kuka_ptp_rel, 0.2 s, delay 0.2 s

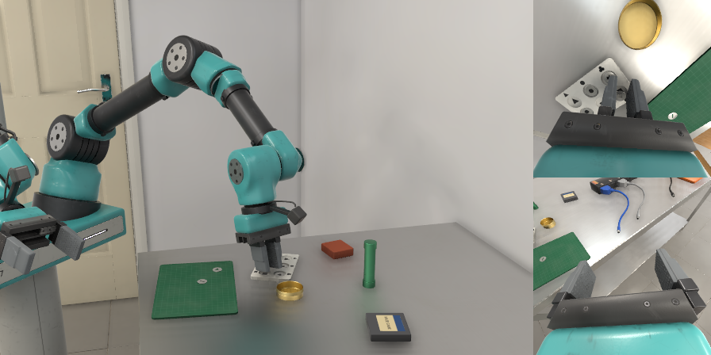R joints 2 23 137 4 -50 146, 572 -313 990, 94 3 -35, 10 -98 18, 94. L joints -8 57 72 156 -41 0, 760 34 882, 24 -10 -97, -39 -92 0, 18. Camera 1354 -868 1375, -53 80 -28, 84 55 -2

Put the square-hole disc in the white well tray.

L: PTP_REL {A1 0.01, A2 0.08, A3 -0.01, A4 0.00, A5 0.02, A6 0.00}
L: GRIP(25.2)
